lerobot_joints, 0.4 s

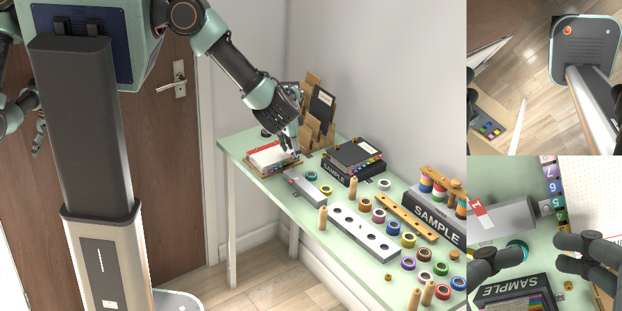R joints -20 45 94 40 -70 -26, 331 -485 88, 6 -5 -100, 87 49 2, 26, tips 0 -26 130, 12 16 131, -12 17 131. L joints -53 1 136 0 -83 90, 139 242 139, -1 1 -100, -2 -100 -1, 126, tips 0 75 145, 12 -74 147, -12 -74 147. Torso joints 911. Base. Camera -1242 -590 1206, 80 15 -58, 17 -98 -2
{"right_j1.pos": -19.7, "right_j2.pos": 44.9, "right_j3.pos": 93.6, "right_j4.pos": 40.5, "right_j5.pos": -69.7, "right_j6.pos": -25.5, "right_grip.pos": 20, "right_thumb_x.pos": 0.0, "right_thumb_y.pos": -26.3, "right_thumb_z.pos": 129.6, "right_index_x.pos": 11.5, "right_index_y.pos": 15.5, "right_index_z.pos": 131.1, "right_middle_x.pos": -11.5, "right_middle_y.pos": 17.2, "right_middle_z.pos": 130.9, "left_j1.pos": -53.1, "left_j2.pos": 1.3, "left_j3.pos": 135.6, "left_j4.pos": 0.3, "left_j5.pos": -82.9, "left_j6.pos": 89.8, "left_grip.pos": 100, "left_thumb_x.pos": 0.0, "left_thumb_y.pos": 75.1, "left_thumb_z.pos": 145.4, "left_index_x.pos": 11.5, "left_index_y.pos": -74.1, "left_index_z.pos": 146.5, "left_middle_x.pos": -11.5, "left_middle_y.pos": -74.1, "left_middle_z.pos": 146.5, "t1.pos": 910.6, "forward.pos": 0.0, "left.pos": 0.0, "turn_left.pos": 0.0}

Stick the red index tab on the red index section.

{"right_j1.pos": -27.3, "right_j2.pos": 48.8, "right_j3.pos": 96.0, "right_j4.pos": 42.1, "right_j5.pos": -63.4, "right_j6.pos": -18.2, "right_grip.pos": 12, "right_thumb_x.pos": 0.0, "right_thumb_y.pos": -17.0, "right_thumb_z.pos": 129.7, "right_index_x.pos": 11.5, "right_index_y.pos": 14.6, "right_index_z.pos": 131.1, "right_middle_x.pos": -11.5, "right_middle_y.pos": 15.2, "right_middle_z.pos": 130.8, "left_j1.pos": -53.1, "left_j2.pos": 1.3, "left_j3.pos": 135.6, "left_j4.pos": 0.3, "left_j5.pos": -82.8, "left_j6.pos": 89.8, "left_grip.pos": 100, "left_thumb_x.pos": 0.0, "left_thumb_y.pos": 75.2, "left_thumb_z.pos": 145.4, "left_index_x.pos": 11.5, "left_index_y.pos": -74.1, "left_index_z.pos": 146.5, "left_middle_x.pos": -11.5, "left_middle_y.pos": -74.1, "left_middle_z.pos": 146.5, "t1.pos": 910.5, "forward.pos": 0.0, "left.pos": 0.0, "turn_left.pos": 0.0}
